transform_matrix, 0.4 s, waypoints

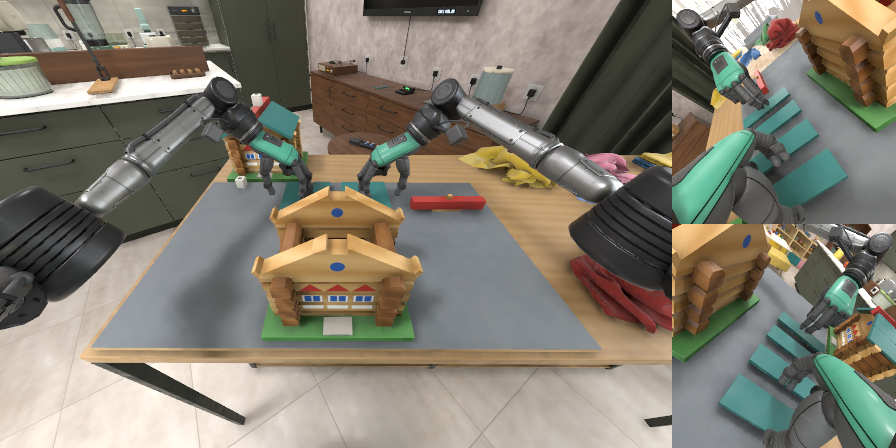R 654 -115 65, 0 0 -100, 1 100 0, 57, tips 15 11 124, 24 83 125, 7 83 125, -10 40 66, -22 39 59. L 655 120 67, 0 1 -100, 0 100 1, 57, tips 14 -11 124, 23 -83 126, 6 -83 125, -10 -40 66, -21 -39 60. Base. Head 0 29. Camera 198 0 377, 73 0 -68, 0 -100 0
right matrix: -1.000 0.005 0.000 0.654 0.005 1.000 0.000 -0.115 0.000 0.000 -1.000 0.065; gripper: 0.057; thumb: 0.015 0.011 0.124; index: 0.024 0.083 0.125; middle: 0.007 0.083 0.125; ring: -0.010 0.040 0.066; little: -0.022 0.039 0.059
left matrix: -1.000 -0.004 0.000 0.655 -0.004 1.000 0.007 0.120 0.000 0.007 -1.000 0.067; gripper: 0.057; thumb: 0.014 -0.011 0.124; index: 0.023 -0.083 0.126; middle: 0.006 -0.083 0.125; ring: -0.010 -0.040 0.066; little: -0.021 -0.039 0.060
base: 0.000 0.000 0.000
head: -0.001 0.500

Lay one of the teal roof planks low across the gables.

right matrix: -1.000 0.005 -0.002 0.655 0.005 1.000 0.000 -0.115 0.002 0.000 -1.000 0.064; ring: -0.010 0.041 0.065; little: -0.021 0.039 0.060
left matrix: -1.000 -0.004 -0.002 0.656 -0.004 1.000 0.007 0.120 0.002 0.007 -1.000 0.066; thumb: 0.015 -0.011 0.124; index: 0.023 -0.082 0.125; ring: -0.010 -0.040 0.065
base: 0.018 0.000 0.000
head: -0.004 0.501
